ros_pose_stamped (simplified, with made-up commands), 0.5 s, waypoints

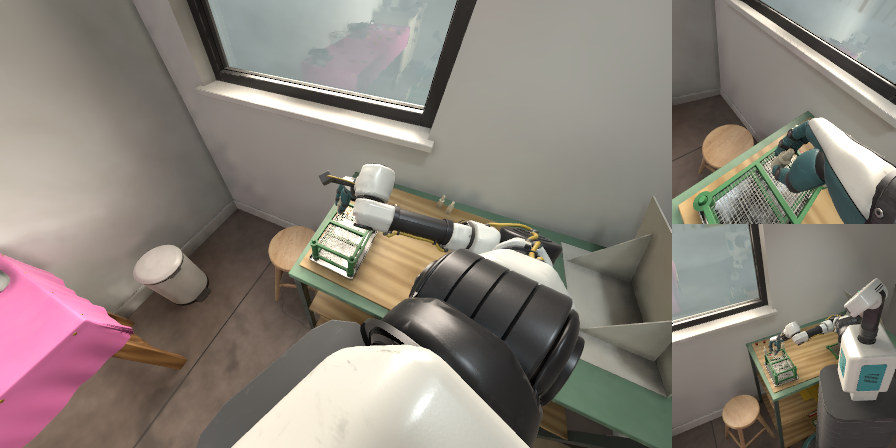R 396 -364 200, 17 20 -97, 78 -63 0, 11, tips 16 34 124, 24 60 125, 6 61 125, -10 43 56, -22 41 51. Base. Head -40 52. Camera 51 -54 705, 47 -40 -79, -64 -77 0
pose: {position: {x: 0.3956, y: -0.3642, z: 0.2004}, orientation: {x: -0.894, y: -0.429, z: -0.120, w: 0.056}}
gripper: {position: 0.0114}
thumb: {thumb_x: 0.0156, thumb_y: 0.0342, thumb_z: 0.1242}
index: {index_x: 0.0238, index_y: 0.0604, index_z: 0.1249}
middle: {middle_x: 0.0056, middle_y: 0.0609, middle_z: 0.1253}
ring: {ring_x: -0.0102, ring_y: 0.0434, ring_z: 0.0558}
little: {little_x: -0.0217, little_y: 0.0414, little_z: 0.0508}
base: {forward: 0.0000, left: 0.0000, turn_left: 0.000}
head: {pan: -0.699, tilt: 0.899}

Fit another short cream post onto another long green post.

pose: {position: {x: 0.3873, y: -0.2723, z: 0.1942}, orientation: {x: -0.789, y: -0.602, z: -0.097, w: 0.075}}
gripper: {position: 0.0000}
thumb: {thumb_x: 0.0168, thumb_y: 0.0504, thumb_z: 0.1190}
index: {index_x: 0.0223, index_y: 0.0529, index_z: 0.1223}
middle: {middle_x: 0.0055, middle_y: 0.0525, middle_z: 0.1221}
ring: {ring_x: -0.0103, ring_y: 0.0437, ring_z: 0.0555}
little: {little_x: -0.0209, little_y: 0.0406, little_z: 0.0517}
